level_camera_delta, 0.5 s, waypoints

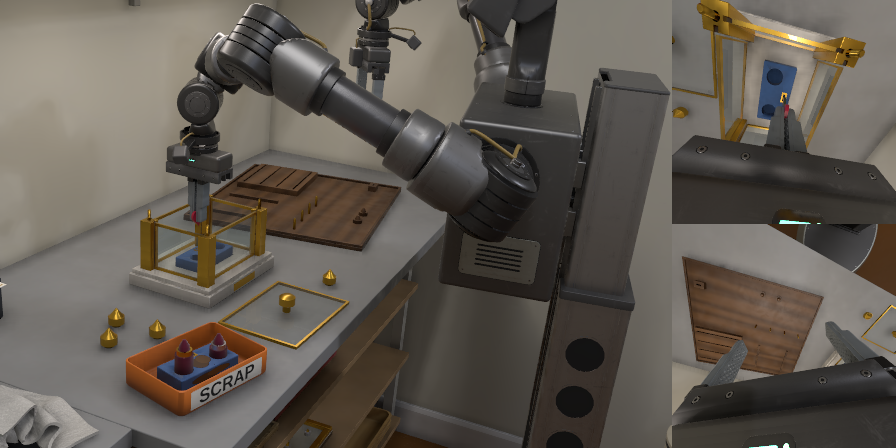R 94 341 1654, 0 100 0, 22 0 -97, 110. L -208 504 1351, 0 100 1, -90 0 43, 3. Base. Camera 1423, 3 35 94, 100 -8 0

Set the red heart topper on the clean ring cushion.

R500500500500502499500 L501504499500500500497 B500500500
